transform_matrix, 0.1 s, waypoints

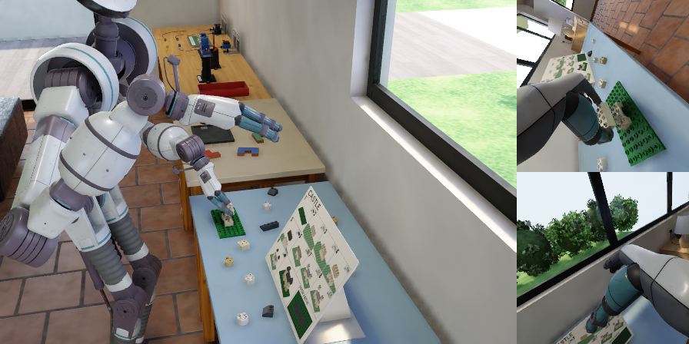R 573 -441 630, 49 63 -60, 85 -52 14, 119, tips 21 -14 152, 30 130 154, 6 130 155. L 390 111 73, 52 22 -83, -38 92 0, 36, tips 22 -20 153, 22 -98 155, 9 -56 78. Base. Camera 771 -1631 1135, -13 88 -46, 99 15 0
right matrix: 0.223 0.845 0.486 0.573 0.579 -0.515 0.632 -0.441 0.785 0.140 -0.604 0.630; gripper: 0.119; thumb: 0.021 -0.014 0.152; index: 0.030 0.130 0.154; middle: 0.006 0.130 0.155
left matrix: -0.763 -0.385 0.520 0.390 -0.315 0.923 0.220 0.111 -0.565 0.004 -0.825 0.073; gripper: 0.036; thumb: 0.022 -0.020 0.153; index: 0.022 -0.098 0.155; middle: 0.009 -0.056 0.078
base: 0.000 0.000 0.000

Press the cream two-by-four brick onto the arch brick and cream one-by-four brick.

right matrix: 0.223 0.846 0.484 0.573 0.577 -0.514 0.634 -0.439 0.786 0.138 -0.603 0.630
left matrix: -0.767 -0.379 0.518 0.386 -0.311 0.925 0.216 0.108 -0.561 0.005 -0.828 0.062; gripper: 0.021; thumb: 0.023 -0.041 0.150; index: 0.024 -0.076 0.152
base: -0.001 0.000 0.000
